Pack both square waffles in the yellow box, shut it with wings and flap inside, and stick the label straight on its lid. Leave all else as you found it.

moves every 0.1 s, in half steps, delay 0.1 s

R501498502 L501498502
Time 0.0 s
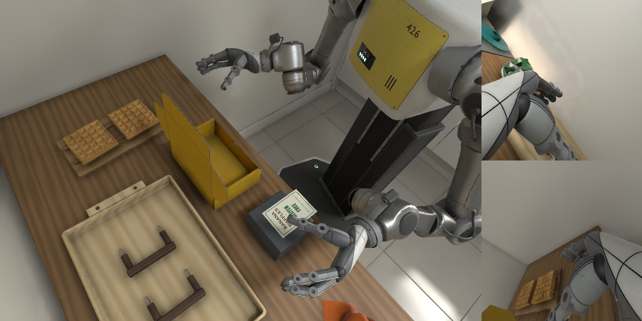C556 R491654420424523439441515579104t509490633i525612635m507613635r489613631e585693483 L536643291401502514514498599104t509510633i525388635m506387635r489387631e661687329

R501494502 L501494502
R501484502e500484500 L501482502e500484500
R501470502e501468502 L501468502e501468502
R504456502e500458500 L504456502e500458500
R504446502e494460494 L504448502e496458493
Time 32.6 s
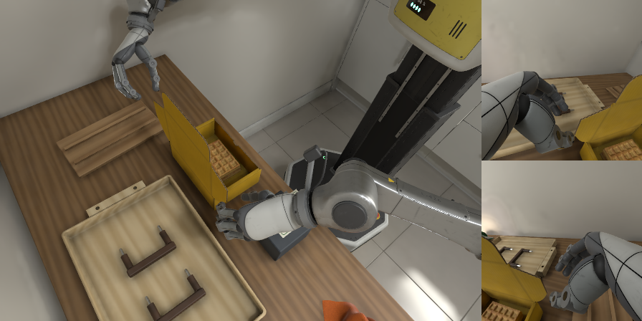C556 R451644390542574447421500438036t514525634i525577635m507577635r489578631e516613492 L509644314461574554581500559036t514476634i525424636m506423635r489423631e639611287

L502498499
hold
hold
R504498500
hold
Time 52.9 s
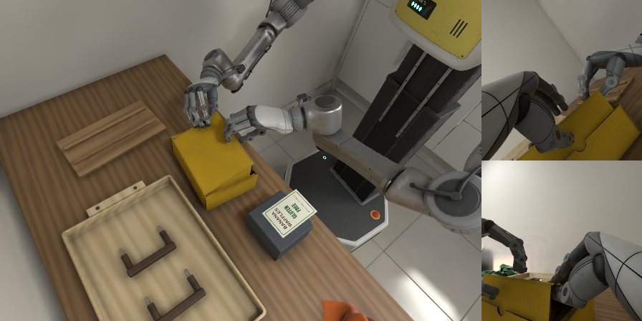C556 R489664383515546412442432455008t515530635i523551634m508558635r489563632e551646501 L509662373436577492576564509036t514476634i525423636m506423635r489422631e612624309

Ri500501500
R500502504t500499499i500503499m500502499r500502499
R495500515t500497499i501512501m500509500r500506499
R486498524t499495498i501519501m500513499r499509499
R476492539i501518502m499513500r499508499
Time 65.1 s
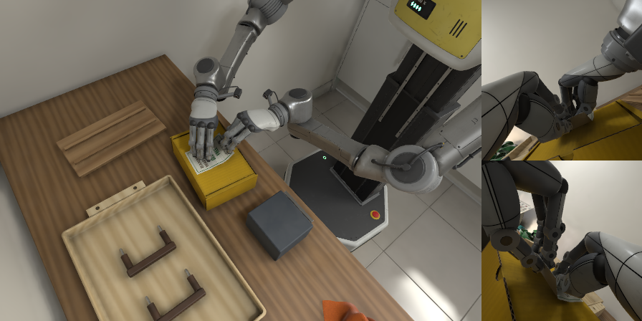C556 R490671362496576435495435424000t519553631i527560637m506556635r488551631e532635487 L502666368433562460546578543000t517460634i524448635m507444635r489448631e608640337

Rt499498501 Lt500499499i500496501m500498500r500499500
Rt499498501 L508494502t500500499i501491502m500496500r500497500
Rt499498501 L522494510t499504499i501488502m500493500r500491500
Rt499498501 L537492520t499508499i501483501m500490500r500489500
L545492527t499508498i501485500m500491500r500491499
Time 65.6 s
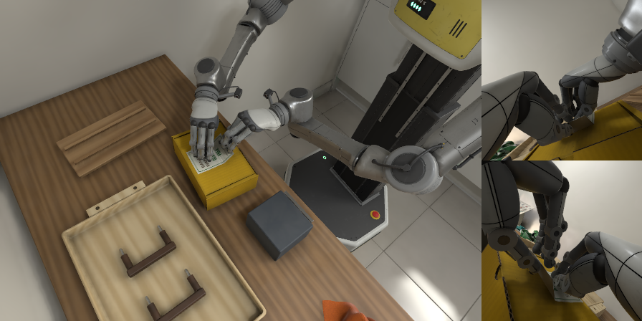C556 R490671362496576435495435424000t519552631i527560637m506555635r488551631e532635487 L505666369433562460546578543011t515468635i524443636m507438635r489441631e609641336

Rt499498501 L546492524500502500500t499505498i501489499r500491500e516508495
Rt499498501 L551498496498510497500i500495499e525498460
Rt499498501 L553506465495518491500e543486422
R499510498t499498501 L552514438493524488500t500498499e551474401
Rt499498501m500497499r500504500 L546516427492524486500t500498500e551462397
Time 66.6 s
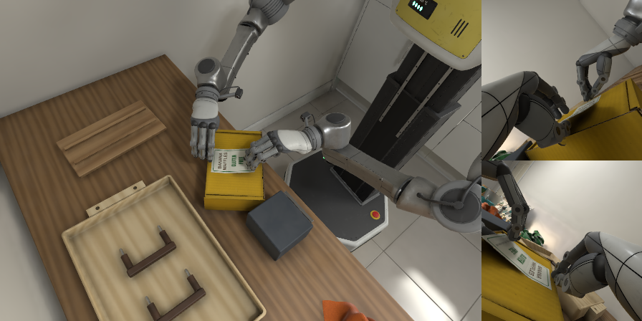C556 R491672362496576435495435424000t519554631i527560637m506554635r488555631e532635486 L522671358432567471561574527009t518455630i524430636m507430635r489430631e625636313

Rt499493502i498493498 Lt495527506
Ri498494498 L494532485t494532506
Rt500498500i497491497m500498499 Lt494534506
Rt501503498i497489496m500497498 Lt494536505
R499506498 L494530485t493538505
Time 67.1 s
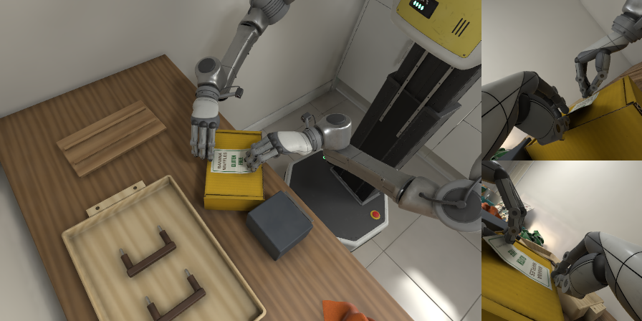C556 R491672362496576435495435424000t519553631i527560637m506554635r488555631e532635486 L522672358433568472562573528006t519452629i524430636m507430635r489430631e625636313

R506492499t500502498m500497498 L493518488t493540505
R517480497t500498499i498492497m500498499 L492504491t493541504e493496500
R536480495t499494501i499497499m500501500 L494492494t493540504e491492496
R554488494t499494501i499498500 L498484497497500502500t494537503
R551504496i499499500 L500480500498502497500
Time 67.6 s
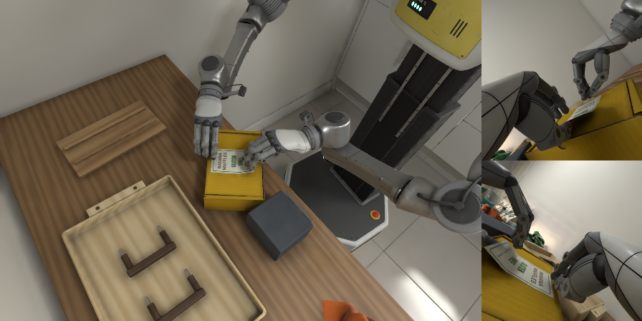C556 R495669361496577436495436424000t518548630i527557636m506552634r488555631e532634490 L520669358433568471562573527021t516468632i524430636m507430635r489430631e623634311

R536516498 L501478502501504490500
R518524499 L498488501506508478500t497520501
R507528500t500500501i500499499 L495498499510512469500t498512501e488464472
R504526500t501503499i499496498m500498499 L494502497511514466500t499506501
R505524497t500499502i499496499m500498500r500496500 L494504497512514465500t500502501
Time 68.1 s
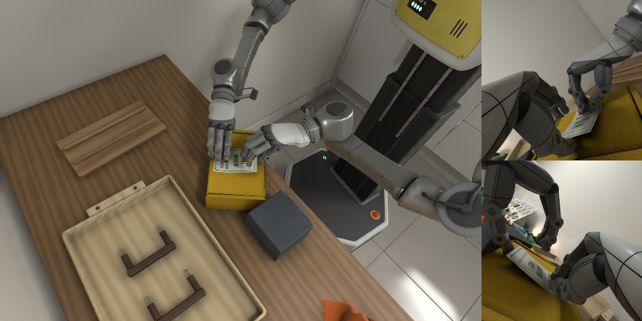C556 R501671361495576435495435424000t519550629i527557636m506555635r488555631e535638491 L519665358444580479576560526041t512487635i524430636m507430635r489430631e621627306

L491504496511514463500t500498501e477454472
Ri498495498 L491502496511514463500t501496501e471446473
R504522495t500498502 L491500496510512469500t501493500e472450479
L493498495508510474500t502487499
Rt500498502i498493498 L496498498506506483500t502487499
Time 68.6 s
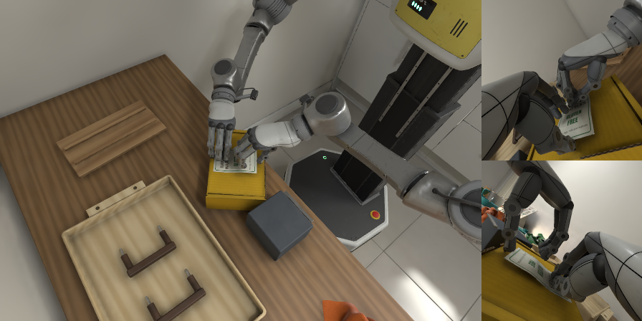C556 R501672362495576435496435424000t519551630i527558637m506556635r488551631e536638491 L518667358470595493593531520036t513482636i524430636m507430635r489430631e614615300

Lt502490499
Lt501494499
Rt499499502i497491497
hold
Lt500496499i500502499m500501499r500502500
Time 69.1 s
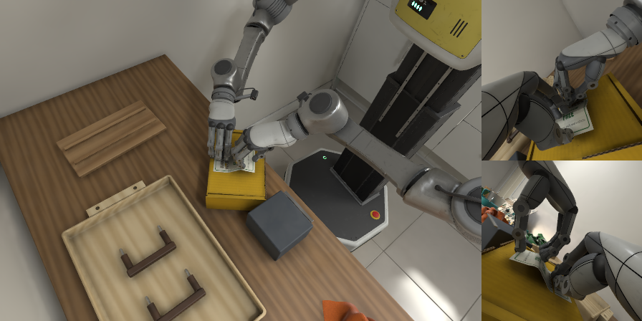C556 R501672362495576435496435424000t519552631i527559637m506556635r488551631e536638491 L518667359475597495595526519025t515471634i524430636m507430635r489430631e614614300

L500500496t501491498i500505499m500503499r500505500
L499502494t501486497i500507498m500504499
Lt501485496i499506498
Lt501485496
Lt501488497i500500501
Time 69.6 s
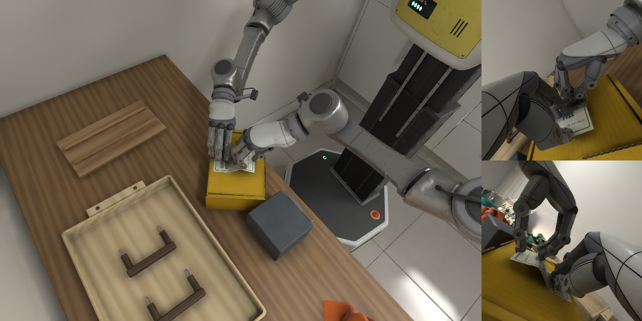C556 R501672362495576435496435424000t519553631i527560637m506556635r488551631e536638491 L518667358475597495595526519021t515470634i524437633m507430635r489435631e614614300

Lt501490498i501498501m499503499
L504502495t501491498i501497501
L516500495t500493499i500496501m500501500
L523492496t500497499i500497501
L526478497r500495500
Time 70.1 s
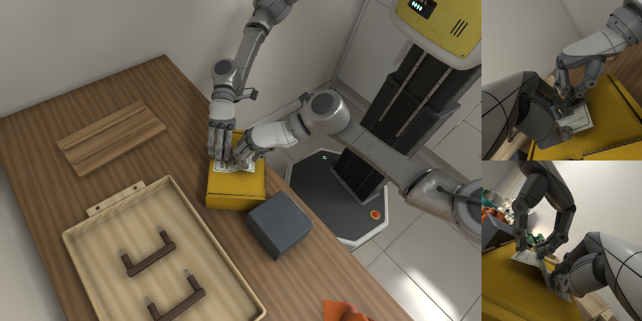C556 R501672362495576435496435424000t519553631i527560637m506556635r488551631e536638491 L520667358475597495595526519015t516464633i524434634m506432635r489435631e616614299

L521476500t499504501i501497501m500498501
L511488498m500499500
hold
L501500497i500499500
R501500497500500500500
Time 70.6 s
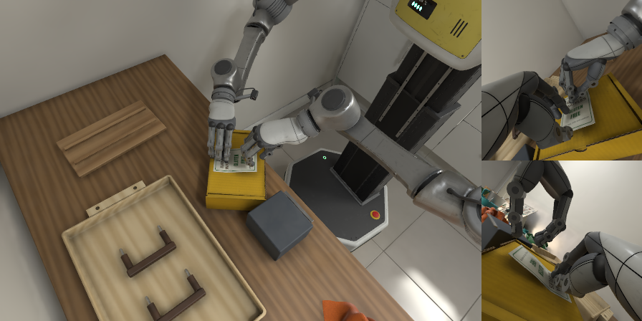C556 R501672362495576435496435424000t519553631i527560637m506556635r488551631e536638491 L523663358475597495595526519021t515468634i525431636m507431635r489430631e617613297

hold
Rt499498501r500502500
Rr501500500
hold
Rt499500500r500503500 Lm500499500r500499500
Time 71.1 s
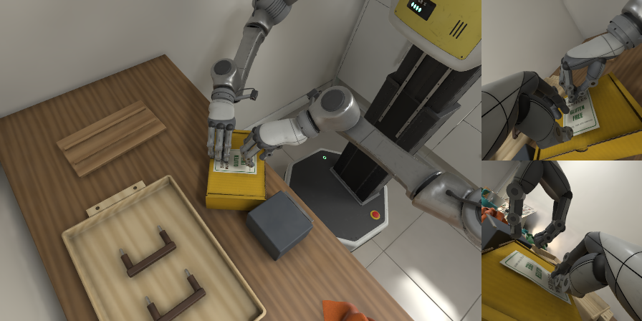C556 R501671361495576435496434425000t519552632i527559637m506555636r489552631e536638491 L523663358475597495595526519021t515468634i525431635m507431635r489430631e617613297

R505506501t499501499i497490496m500497498 L523486500499498505500t499504500i500496500m500496500r500496500
R510508501t499501499 L550466499495494512500t499507500i500493500m500492500r500492500
R522512501t499499501i497491497m500497499r500497500 L569454492493488520500t498510500i500490500m500490500r500490500
R533514502t499498501 L576454484490484527500t498511500i500489500m500489500r500489500e553522488
R545514502t499498501 L569460476489482529500t498511499i500489500m500489500r500489500e552522491
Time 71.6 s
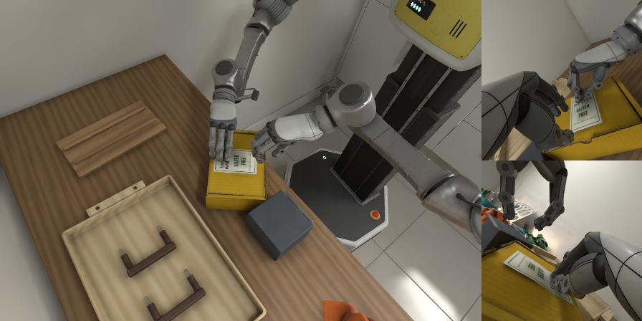C556 R503672361495575434496434425000t519553631i526560637m506557636r489553631e537639492 L533656356465593490590537524038t514476634i525422635m507422635r489421631e626616295

R553516500t499498501 L559468471487482530500t498511499i500489500m500489500r500489500e551526496
R556516498t499497501 L556472470488482532500t498511500i500490500m500490500r500490500e552526498
R559518498t499497501 L555472471488480532500t499507500i500493500e548526500
R556516493t499498501 L551474473489482529500e540522502
R552516486t499498501 L543478475489484525500e533518502
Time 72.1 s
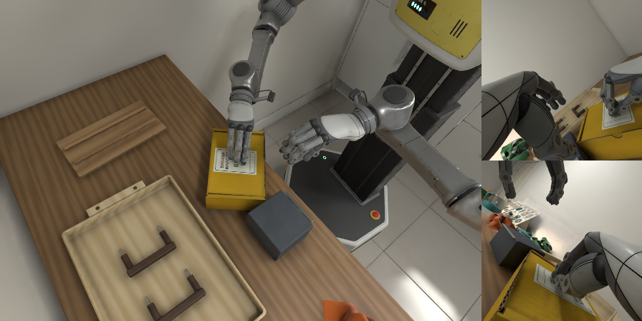C556 R516672361494575434496434425000t519553631i526560637m506557636r489551631e542642495 L548646348443578473571563532068t512491634i525407636m507407635r489406631e639623294

R524516477t499498501 L527486482491490517500e522510501
R482514469t499498501 L512496493e508504502
R447512473t499499501 L503500498499498503500
R427512485t499499501i498490497
R419510500t499501500i498489496r500499500 L497500499
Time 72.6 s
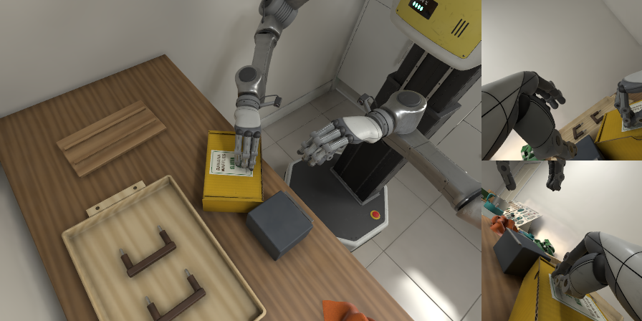C556 R515672356495575434496434425000t519552631i526560637m506555635r489551631e539641488 L553643345437570466562571533069t512491634i525407636m507407635r489406631e643624294

R423508510t499498501i498490497
R443508533
R471508558t499498501
R509510560t499498501
R541512543t499498501
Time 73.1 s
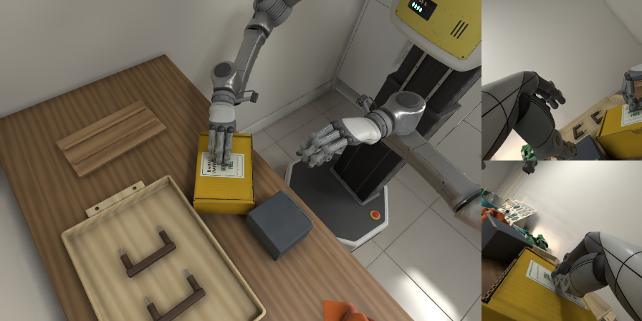C556 R501672363495575434496434425000t519553631i526560637m506557637r489551632e537638494 L552644345437570466562571533069t512491634i525407636m507407635r489406631e642624294

R566514522t499498501
R577514509t499498501 L502500499
R576516500t499498501
R571516499
R551514501t499498500m500496498
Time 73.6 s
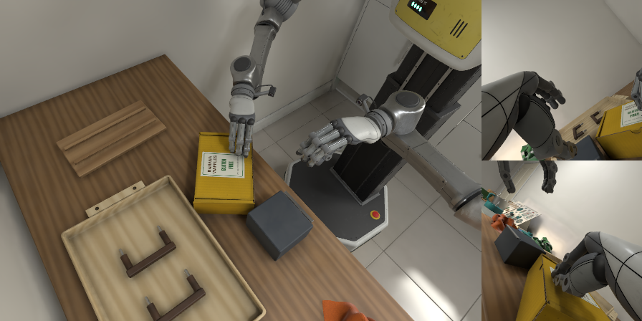C556 R518672367494575434496434425000t519553632i526560637m506557636r489550631e544642501 L552644345437570466562571533069t512491634i525407636m507407635r489406631e642624294

R528514500t499498500
Rt499499500
Rt499499501
Rt499499501
Rt499499501
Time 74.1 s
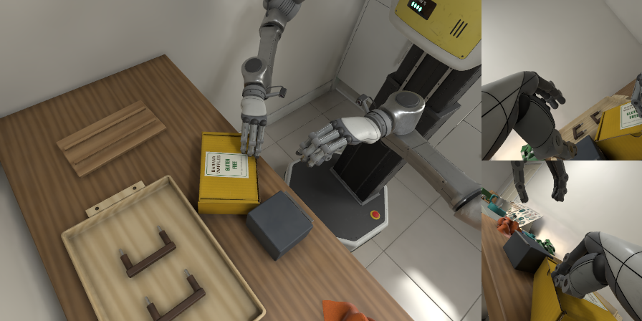C556 R522672367494575434496434425000t519552632i526560637m506556636r489551631e545642501 L552644345437570466562571533069t512491634i525407636m507407635r489406631e642624294

hold
Rt499499500 L503498501
Rt499499500
Rt499499500
Rt499499501
Rt499499501
R504506500502500496500t498496502i498494498m500500499r500503501 Lt501496500i500502500m500502500r500502500
R503478501504502495500t494468506i503521502m501527503r499531504 Lt501494500i500505500m500505500r500505500
R498454504504510491500t489432498i502552495m501561495r498566496 Lt501494500
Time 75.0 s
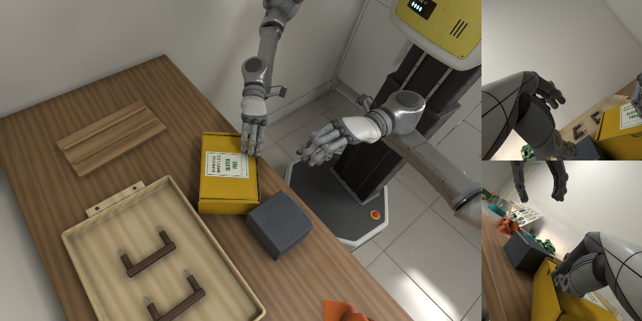C556 R522672367494576435495435424000t519551632i526560637m506556635r489553632e542640502 L552644345437570466562571533066t512490634i525408635m507408635r489407631e643624294

R486452508504526484500t488418485i500578478m500581480r500582478 L501498502t501495500i500505500m500505500r500505500
R477466513508538477500t491428476i498561476m499557478e457454509 Lt501496500i500505500m500505500r500505500
R472480519511542475500t493438465i496530481m499526483e456454504 Lt501496500i500505500m500505500r500505500
R469486518512544472500t496454464i498511489m500509490r501509492 Lt501497500i500505500m500505500r500505500
R472482516510544473500t498469470i499505495m500505495r500505496 Lt501497500i500505500m500505500r500505500
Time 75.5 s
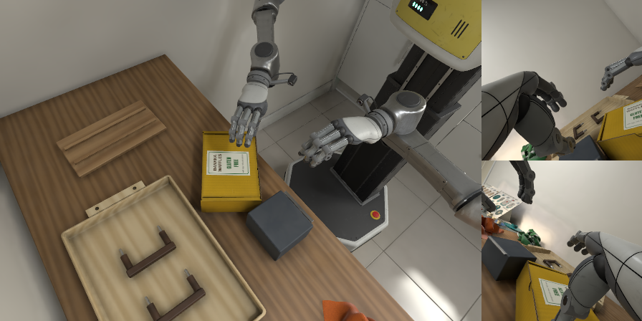C556 R517662370491581442463444426104t506471624i525638616m507638617r489640612e531628504 L552644345437570466562571533050t513482634i525416636m507416635r489415631e642625294

R474478515511544475500t499483483i500504497r500503497 Lt501497500i500505500m500505500r500505500
R479484512511544475500t500497496 Lt500497500i500505500m500505500r500505500
R482494508511544475500t500499500 Lt501497500i500505500m500505500r500505500
R481504504511544475500t500500499e493512456 Lt500497500i500505500m500505500r500505500
R481512504513544474500t500501500e494514450 Lt501497500i500505500m500505500r500505500
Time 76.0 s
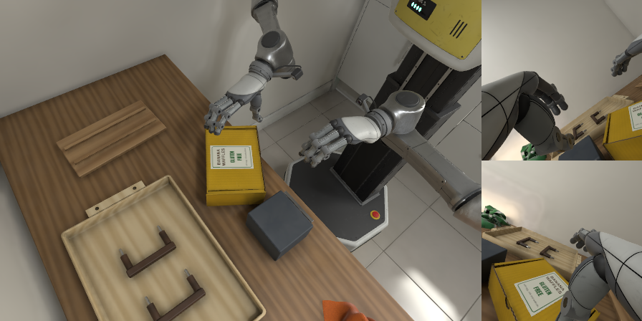C556 R511659373492588453424464445104t506461615i525642612m507643612r489643608e528627498 L552643345437570466562571533038t514478634i525423636m507423635r489423631e642625294

R483514503513544474500t500500499e499518445 Lt501497500i500505500m500505500r500505500
R483514503511544475500t500499500e499518443 Lt501496500i500506500m500505500r500505500
R483514503511544475500 Li500506500m500505500r500505500
R485512502512544477500t500499499 Lt501497500i500506500m500505500r500505500
R487510501511538480500 Lt501497500i500506500m500505500r500505500
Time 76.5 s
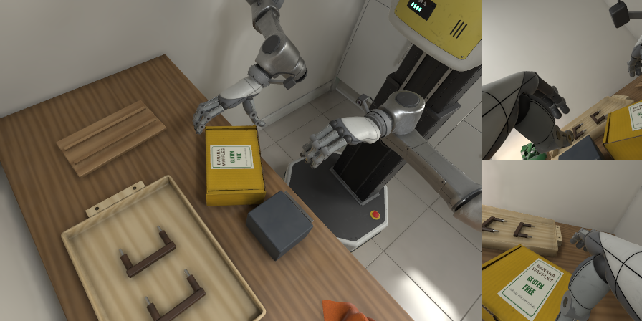C556 R506664375498593464403490478104t506461616i525642612m507643612r489643608e529632485 L552644345437570466562571533026t515473634i525432636m507431635r489431631e642625294

R489508502509530483500 Lt501496501i500506500m500505500r500505500
Li500506500m500505500r500505500
R499500503503504498500 Lt501496500i500506499m500505500r500505500
Lt501494500i500506500m500505500r500505500
Lt501494500i500505500m500505500r500505500
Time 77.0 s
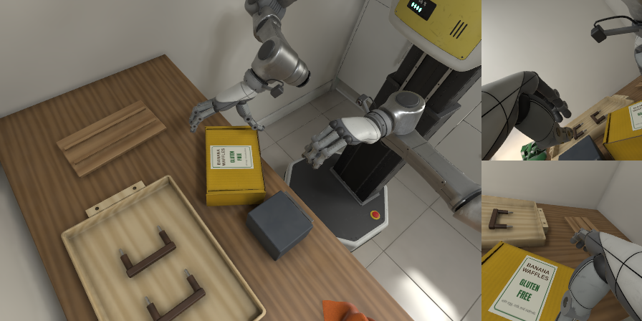C556 R504665375502595469400500495104t506461615i525642612m507643612r489643608e529634479 L552644345437570466562571533012t515468634i525441635m507439635r489438632e642625294

Lt501495500m500505500r500506500
Lt501495500m500504500
R500500500 Lt501494500
R499500503
R499498503 Lt501495500
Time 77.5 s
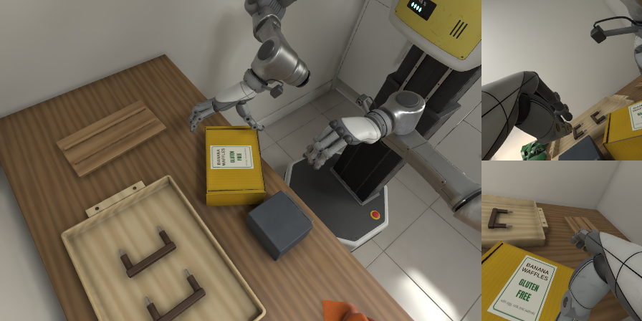C556 R504665375502595469400500495104t506461615i525642612m507643612r489643608e529634479 L552644345437570466562571533000t517460635i525445636m507445635r489445632e642625294

Lt500498500i500501500
Lt500495498i499503498m500502499
Lt501490496i498506497m500503498
R509508516500498500500 Lt501486495i498507497m499504498
R516522535500494500500e508500542 Lt500496499i499502499m500501500
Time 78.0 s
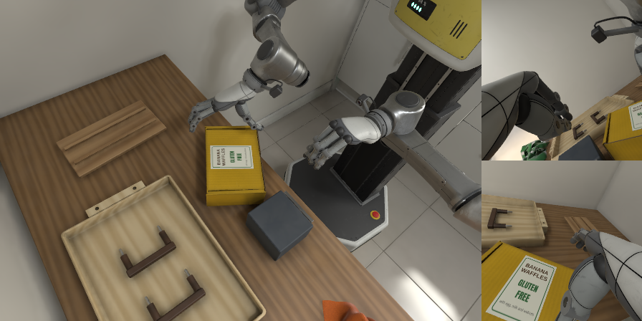C556 R504665375502595469400500495104t506461615i525642612m507643612r489643608e529634481 L552644345437570466562571533000t518456634i525446635m507446635r489445632e642625294

R517536537498492501500e511502547 Lt500498499
R511544526498494501500
R507548512 Lt500497499i500503499
R502546503 Lt500497500i500502500
R503532501 Li500503500
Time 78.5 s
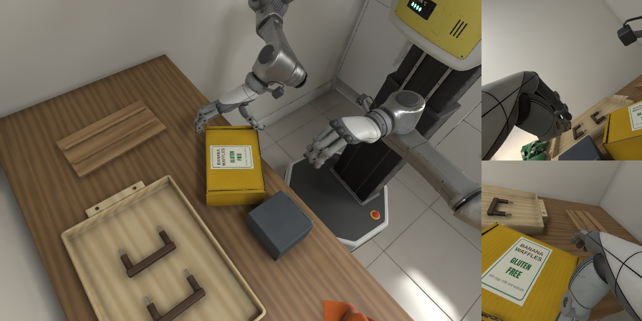C556 R506676382503595469400500490104t506461615i525642612m507643612r489643608e533637488 L552644345437570466562571533000t517456634i525445635m507446635r489445632e642625294

L503498501t500497499i499503499
hold
hold
Ri500499501m500499501r500499501 Lt500496499
Ri500496504m500496504r500496504 Lt500496499
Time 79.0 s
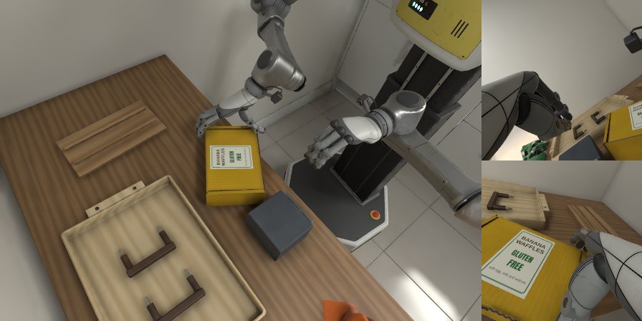C556 R507678382505595469400502490104t506460614i525642612m507643612r489643608e534637488 L552644345437570466562571533000t517456634i525445635m507446635r489445632e642624294

Ri500492507m500492507r500493507 Lt500496499
Ri500490509m500490509r500490509
Ri500489510m500489510r500489510
Rt500501501i500498501m500500501r500495504
Rt500504503i500501497m500503496r500499500
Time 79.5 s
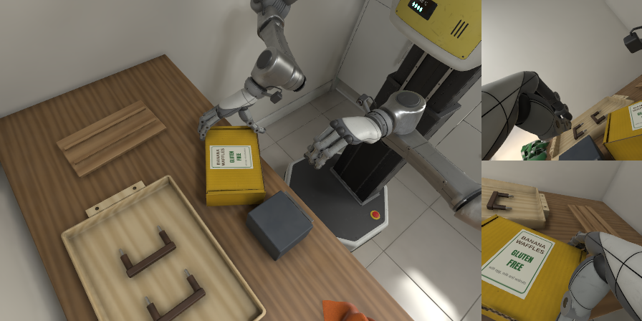C556 R507678382505595469400502491104t506460614i525633622m507633623r489633619e533637488 L552643345437570466562571533000t517456634i525445635m507446635r489445632e642624294

Rt500506504i500501497m500503495r500499500
Rt500506504m500501498r500499500
Rt499505504
Rt499505504
Rt499505504
Rt499505504
Rt499505504 Lt501497499i500502499
R487508501499492505500t499505504 L483508510501502497500
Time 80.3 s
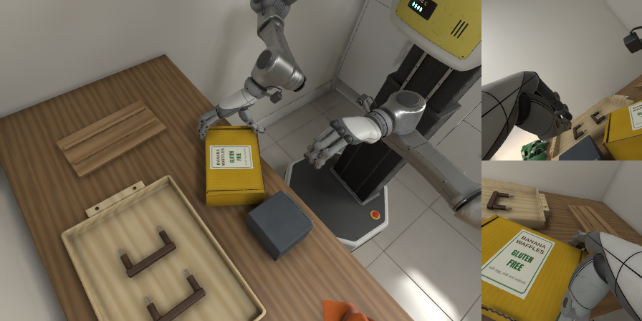C556 R507678382505595469400502490104t506461615i525634618m507635619r489634617e533637488 L552643345437570466562571533000t517456634i525445635m507446635r489445632e642624294

R470506501499482505500t499505504 L458520519501506497500
R456506500499474505500t499505504 L443526526501510497500i499503499e459500512
R450506501499470505500t499505503 L438528529502510496500e455498514
R447506500499466505500t499505503 L438528529502510496500e455500519
R449506499498466504500t499505503 L441528529502510496500e458502519
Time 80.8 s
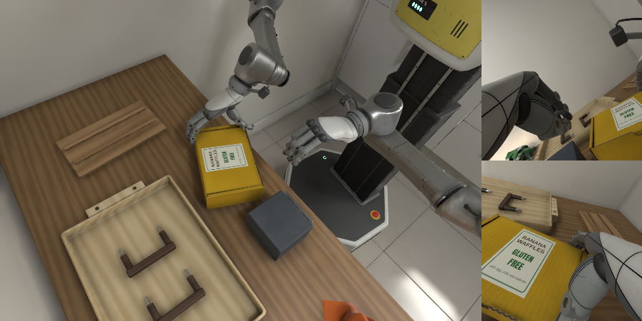C556 R497678381512595472405502468104t506460614i525635618m507635619r489634617e526627492 L538650352437572472566569530000t517456634i525445635m507446635r489445632e632625299

R450506497498466504500t499505504r500499500 L441528529502510496500e458502519
R451504496496466505500t499505504 L440528528502510496500e458500519
R453504495496470505500t499505504 L440530528502510496500e459500521
R460504495496474505500t499505504 L440528528502512496500e459498521
R473504497496482505500t499505504r501500500 L442526527502512496500e460498523
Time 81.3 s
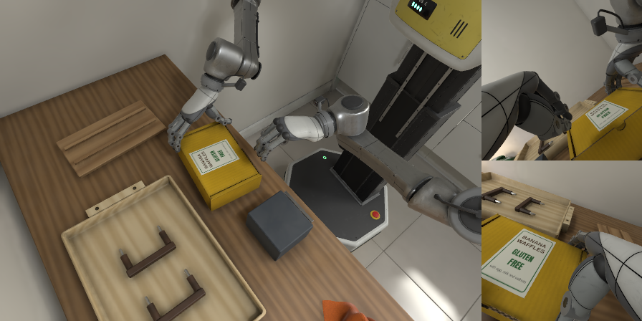C556 R485678379520595476418503443104t506461615i525635618m507635619r488634617e517615492 L522659359438575478571566524000t517456634i525445635m507446635r489445632e621626305

Rt499505503 L445524525501510497500e463498524
R497504502t499504503 L463516517501506497500e473498518
Rt499504503r500499501 L486506508
R501506502498498504500t499505503
Rt499504503r499499501
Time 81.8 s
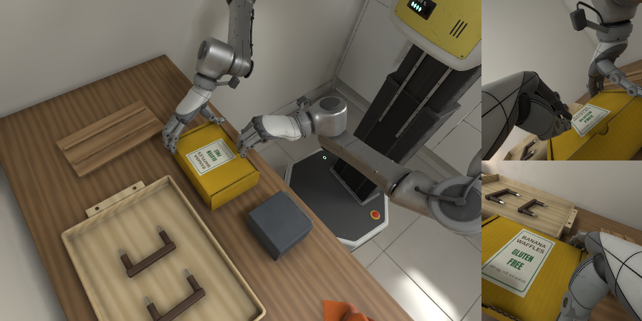C556 R484678379520595477420502440104t506461615i525635618m507635619r489634617e516614491 L514663363438576482573564521000t517456634i525445635m507446635r489445632e616626308

Rt499504503r499498501
Rt499504503r500498501 L487514505501504495500
Rt499504503 L468534512504510486500
Rt499504503 L466542513504512484500
Rt499504503 L476540507503508489500e482494508
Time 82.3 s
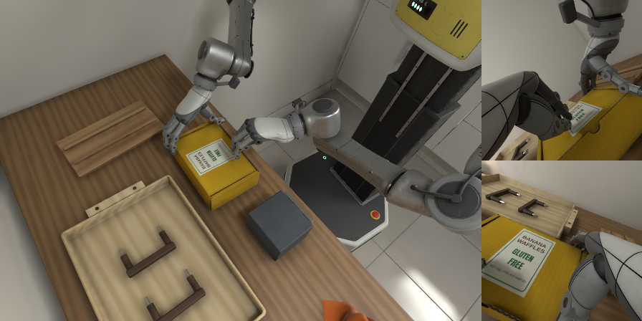C556 R484678379520595477420502440104t506461615i525635618m507635619r489634617e516614491 L509669365443581486579558518000t517456634i525445635m507446635r489445632e613625310

Rt499504503 L482530497501504495500e487494505
Rt499504503 L478520485t500497500e490494503
Rt499504503 L465518472t501495498i499507497m499503498e488494503
R498506501t499504502i500498501 L453516462t502492497i498510497m499504498e483490503
Rt499504502m500499500 L448514458t501494497i498511496e481488504
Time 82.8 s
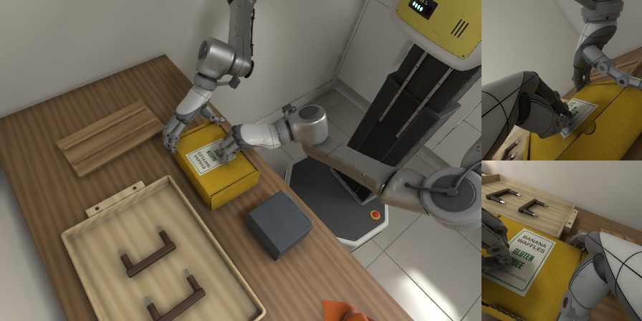C556 R484678379520595477420502440104t506461615i525635618m507636619r489634617e516614491 L501672362445582488581557517000t519449631i527441636m506446635r489445632e609623311

Rt499504502 L449510460t500498499m500504499r500504500e482488506
Rt499504503 L451510466t500502500i497509497m500502500e480490509
Rt499504503 L449510476t500501501e475492517
Rt499504503 L453510499t499500501e470498529
Rt499504503 L460512527t499500501e468506541
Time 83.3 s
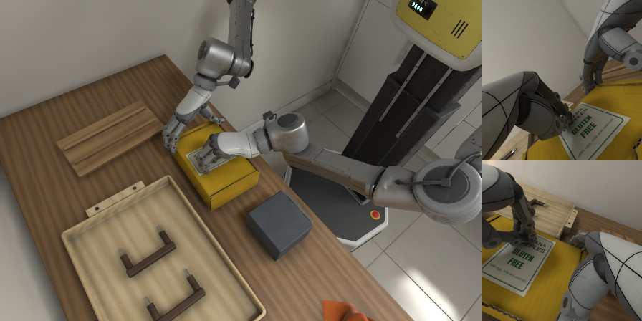C556 R484678379520595477420502440104t506461615i525635618m507635619r489634617e516614491 L488671356445583488581557517000t519450632i526442637m506447635r489449632e602619314

Rt499504503 L479514544i498509497e475512540
Rt499504503 L503514549t499500500
Rt499504503 L527514547t499501500
Rt499504503 L544516544
Rt499504502 L551516540t499501501e516520504
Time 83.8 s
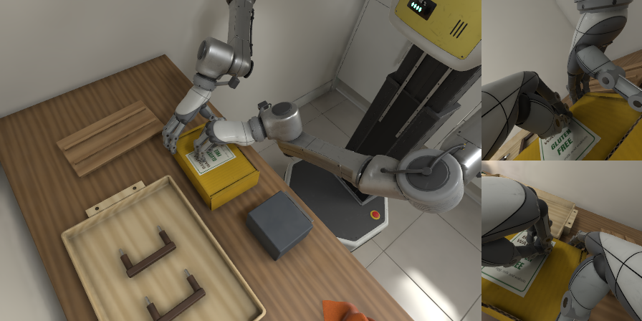C556 R484678379520595477420502440104t506461615i525635618m507635619r489634617e516614491 L490671367444582487580557517000t519449631i527442637m506445636r489449632e601623319

Rt499504502 L552516539t499501501e515516503
Rt499504503 L549510534e516514500
Rt499504503 L545500530e514512496
Rt499504503 L533484518e508502491
Rt499504503 L519466505t499499500i497508497m500501499r500496500e501488486
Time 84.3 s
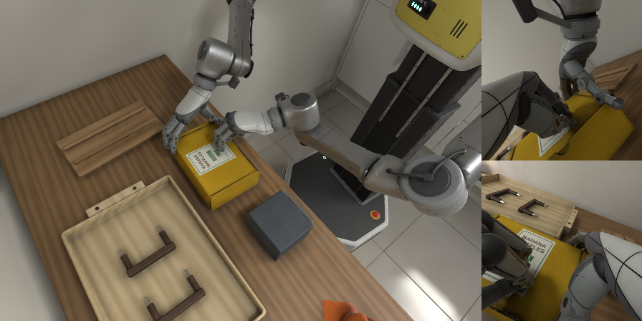C556 R484678379520595477420502440104t506460614i525635618m507635619r489634617e516614491 L501670375445582488581557517000t518452633i526444636m506447635r489449632e604626318

Rt499504503 L508468498t500496498
Rt499504502 L502484499t500494498i498507497m500501499
Rt499504502 Lt500494498i498508497
Rt499504503 Lt500493498i498509497m500502499
Rt499503502r499499501 L504498500t500492497i497510496
R501504502t500501501i500499500r500499500 L515482494t499500499i499503498m500496500r499494501
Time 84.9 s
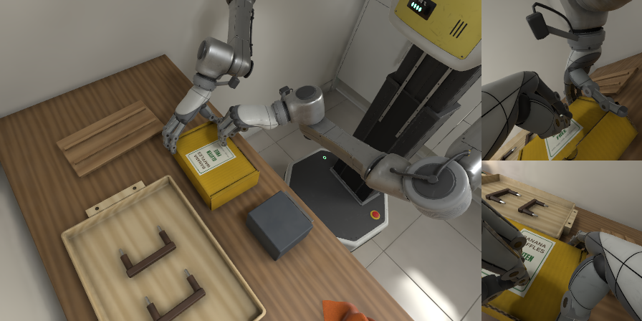C556 R484678379520595477420502440104t506460614i525635618m507635619r489634617e516614491 L502666375445583488581556517000t518451633i526443637m506447635r489445632e604624316

R501502502t500500499i500501500r500500499 L530460485t496521502i502484501m501478503r499479502
R501488502t500500499i500501499m500501499r500501499 L548446470499500503500t494538502i503465501m500467502r500468501e529480454
R501468502t500501500i500501499 L565444460500498507500t493541501i500464500m500466500r500468499e542480446
R502446508495500503500t500499500i500501498m500502498r500502499 L574448453499496510500i498476498e553484444
R505434520490498503500t500499499i500505495m500506495r500505496 L578452451499494510500t498512499i497491498m500487499r500488498e558488448
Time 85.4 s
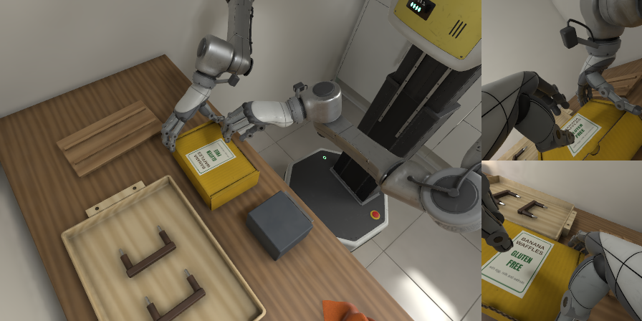C556 R483674379519595476420501440104t506462616i525636617m507636618r489635616e516611494 L513655368443581487579559518061t512488635i527409637m506413636r488411633e613620304

R505430541486498504500i500506496m500506495r500508492 L578452448496494509500e562486451
R503432558480498505500t500499499i500505497m500505496 L577454449496494509500e564482454
R501434566477498504500i500502498 L568460454496494509500e559482459
R502438568477498504500i500501499 L557466463498496508500e550484467
R503446561480498505500 L538478474499496505500
